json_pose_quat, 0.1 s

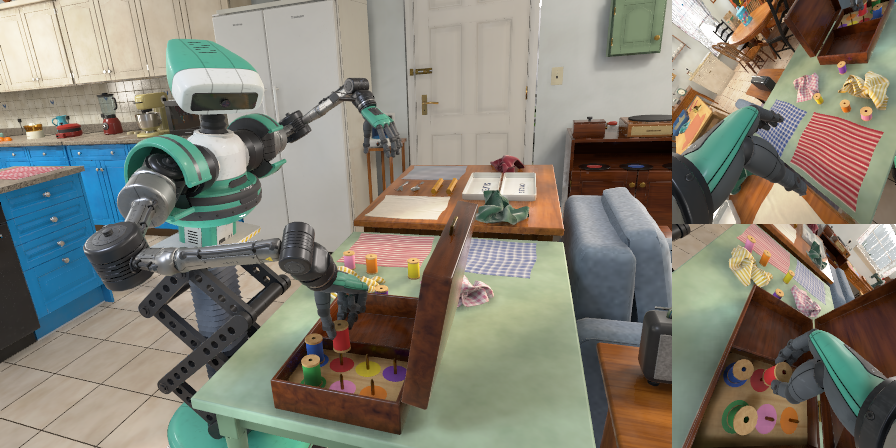R 513 -346 112, 0 0 -100, 25 97 0, 24, tips 15 25 124, 24 62 125, 6 64 125, -10 43 56, -22 42 51. L 399 336 304, 0 0 -100, -82 57 0, 96, tips 15 12 123, 21 -106 124, 4 -106 125, -13 -107 122, -28 -104 102. Base. Camera 815 -1042 564, -37 87 -32, 93 36 -9
{"right": {"position": [0.513, -0.346, 0.112], "rotation": [0.001, 0.128, 0.992, -0.002], "gripper": 0.024, "thumb": [0.015, 0.025, 0.124], "index": [0.024, 0.062, 0.125], "middle": [0.006, 0.064, 0.125], "ring": [-0.010, 0.043, 0.056], "little": [-0.022, 0.042, 0.051]}, "left": {"position": [0.399, 0.336, 0.304], "rotation": [0.001, -0.462, 0.887, -0.002], "gripper": 0.096, "thumb": [0.015, 0.012, 0.123], "index": [0.021, -0.106, 0.124], "middle": [0.004, -0.106, 0.125], "ring": [-0.013, -0.107, 0.122], "little": [-0.028, -0.104, 0.102]}, "base": [0.000, 0.000, 0.000]}

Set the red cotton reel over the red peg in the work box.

{"right": {"position": [0.512, -0.348, 0.109], "gripper": 0.009, "thumb": [0.017, 0.039, 0.121], "index": [0.022, 0.054, 0.124], "middle": [0.006, 0.059, 0.123], "ring": [-0.010, 0.044, 0.055]}}
